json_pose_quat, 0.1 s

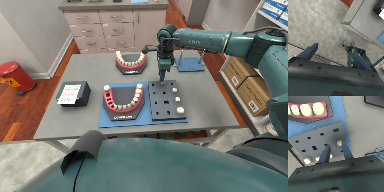R 522 -268 960, -1 1 -100, 95 -32 -1, 36. L 366 443 1153, 0 0 -100, 0 -100 0, 110. Base. Head -20 52. Camera 100 -26 1409, 58 -21 -79, -34 -94 0
{"right": {"position": [0.522, -0.268, 0.960], "rotation": [0.006, -0.812, -0.583, -0.001], "gripper": 0.036}, "left": {"position": [0.366, 0.443, 1.153], "rotation": [0.000, 1.000, 0.001, 0.001], "gripper": 0.110}, "base": [0.000, 0.000, 0.000], "head": [-0.344, 0.903]}

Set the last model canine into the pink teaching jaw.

{"right": {"position": [0.527, -0.284, 0.946], "rotation": [0.002, -0.800, -0.600, 0.001]}}
